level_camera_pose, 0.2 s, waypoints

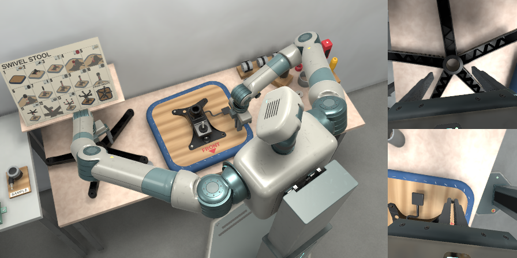R 138 1676 958, 0 100 0, 41 0 -91, 9. L -501 1693 869, 0 100 0, 81 0 58, 122. Base. Camera 1784, -3 87 49, 100 4 0
R535919489500600500541500409009 L375923467500600500581500558122 B500500500

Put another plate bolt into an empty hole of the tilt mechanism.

R518922486499600500541500409000 L375923467500600500582500558122
